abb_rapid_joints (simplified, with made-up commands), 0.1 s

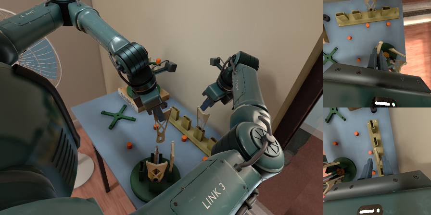R joints 79 0 -71 40 -94 78 -52, 607 39 989, 1 38 -92, 100 -3 0, 26. L joints 99 35 -103 124 -108 71 69, 415 67 1022, 33 -15 -93, -39 -92 1, 5. Torso joints 455. Base. Camera 120 -270 1430, 51 58 -64, 77 -63 4
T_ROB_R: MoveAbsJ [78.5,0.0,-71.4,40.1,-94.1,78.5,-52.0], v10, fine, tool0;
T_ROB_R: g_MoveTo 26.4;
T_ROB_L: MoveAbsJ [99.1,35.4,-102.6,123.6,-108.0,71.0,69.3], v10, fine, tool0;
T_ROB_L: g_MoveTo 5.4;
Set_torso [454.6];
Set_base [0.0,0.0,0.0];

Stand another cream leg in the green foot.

T_ROB_R: MoveAbsJ [78.2,-0.1,-71.5,39.9,-94.2,78.2,-52.2], v20, fine, tool0;
T_ROB_L: MoveAbsJ [98.4,35.5,-102.8,126.0,-108.2,68.3,62.3], v150, fine, tool0;
T_ROB_L: g_MoveTo 0.4;
Set_torso [458.0];
Set_base [0.0,-0.1,0.0];
